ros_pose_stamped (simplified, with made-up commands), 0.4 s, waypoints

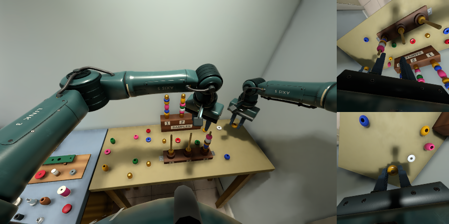R 580 -272 874, 0 0 -100, 65 76 0, 26. L 462 -79 973, 17 -9 -98, 48 88 0, 38. Base. Camera 113 9 1329, 75 8 -65, 11 -99 0
right_pose: {position: {x: 0.5798, y: -0.2717, z: 0.8744}, orientation: {x: 0.345, y: 0.938, z: 0.001, w: 0.002}}
right_gripper: {position: 0.0264}
left_pose: {position: {x: 0.4621, y: -0.0790, z: 0.9731}, orientation: {x: 0.247, y: 0.964, z: -0.024, w: 0.095}}
left_gripper: {position: 0.0381}
base: {forward: 0.0000, left: 0.0000, turn_left: 0.000}

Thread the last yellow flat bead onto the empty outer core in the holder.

right_pose: {position: {x: 0.5404, y: -0.1963, z: 0.9210}, orientation: {x: 0.345, y: 0.938, z: 0.001, w: -0.001}}
right_gripper: {position: 0.0206}
left_pose: {position: {x: 0.4789, y: 0.0113, z: 0.9461}, orientation: {x: 0.144, y: 0.987, z: -0.010, w: 0.066}}
left_gripper: {position: 0.0386}
base: {forward: 0.0001, left: 0.0000, turn_left: 0.000}
